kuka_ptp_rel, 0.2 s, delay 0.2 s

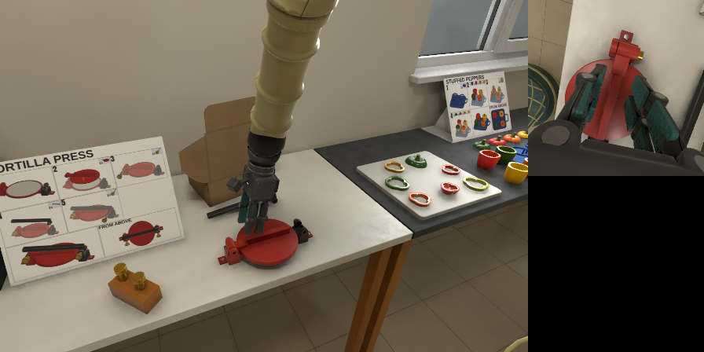R joints 112 -10 -30 105 90 -36 67, 709 -375 113, 16 9 -98, 43 -90 -1, 36. Torso joints 825. Base. Camera 637 212 621, 6 -85 -53, -100 -7 0

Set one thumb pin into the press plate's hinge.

PTP_REL {A1 -0.14, A2 -1.06, A3 2.09, A4 -6.29, A5 -12.86, A6 -0.05, A7 18.28}
SET_torso({t1 1.5})
